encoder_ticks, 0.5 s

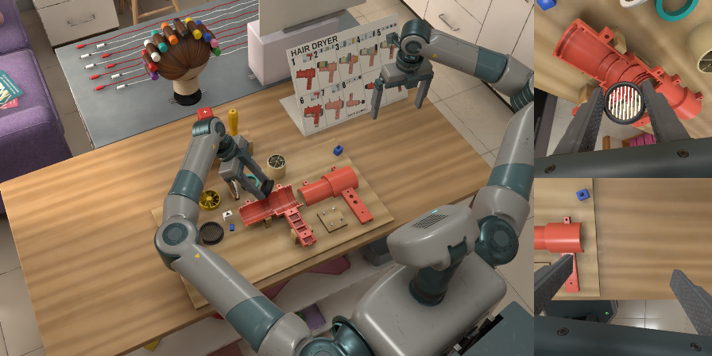R joints 115 66 -96 103 -77 104 -123, 539 -446 280, 0 0 -100, -34 -94 0, 128. L joints 86 13 -85 64 -63 89 -86, 637 -36 130, -39 -37 -84, 69 -73 0, 50. Torso joints 656. Base. Camera -149 546 1502, 47 -36 -80, -61 -80 0
3357,2799,950,3216,1176,3226,652,128,3024,2191,1083,2772,1327,3063,1073,50,656,0,0,2048

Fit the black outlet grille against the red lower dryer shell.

3357,2799,950,3216,1175,3226,651,128,2927,2370,1148,2910,1410,2911,1196,43,656,0,0,2048
